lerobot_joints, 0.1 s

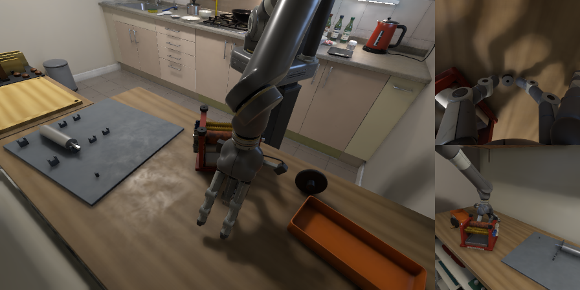R joints -64 51 -26 89 14 54 -17, 491 434 24, 0 0 -100, 88 48 0, 34, tips 0 -30 175, 30 125 156, 0 28 178, -30 125 156. Torso joints 791. Base. Camera 745 682 480, -45 -62 -65, -84 54 7
{"j1.pos": -63.6, "j2.pos": 50.8, "j3.pos": -26.5, "j4.pos": 89.1, "j5.pos": 13.7, "j6.pos": 54.5, "j7.pos": -17.1, "grip.pos": 22, "thumb_x.pos": 0.0, "thumb_y.pos": -29.6, "thumb_z.pos": 175.2, "index_x.pos": 30.3, "index_y.pos": 125.2, "index_z.pos": 156.5, "middle_x.pos": 0.0, "middle_y.pos": 27.6, "middle_z.pos": 177.9, "ring_x.pos": -30.3, "ring_y.pos": 125.1, "ring_z.pos": 156.0, "t1.pos": 791.5, "forward.pos": 0.0, "left.pos": 0.0, "turn_left.pos": 0.0}

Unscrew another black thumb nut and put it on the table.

{"j1.pos": -63.7, "j2.pos": 50.4, "j3.pos": -26.6, "j4.pos": 89.1, "j5.pos": 13.4, "j6.pos": 54.9, "j7.pos": -17.1, "grip.pos": 23, "thumb_x.pos": 0.0, "thumb_y.pos": -30.2, "thumb_z.pos": 175.2, "index_x.pos": 30.3, "index_y.pos": 125.3, "index_z.pos": 156.9, "middle_x.pos": 0.0, "middle_y.pos": 28.4, "middle_z.pos": 177.8, "ring_x.pos": -30.3, "ring_y.pos": 125.0, "ring_z.pos": 156.2, "t1.pos": 791.6, "forward.pos": 0.0, "left.pos": 0.0, "turn_left.pos": 0.0}
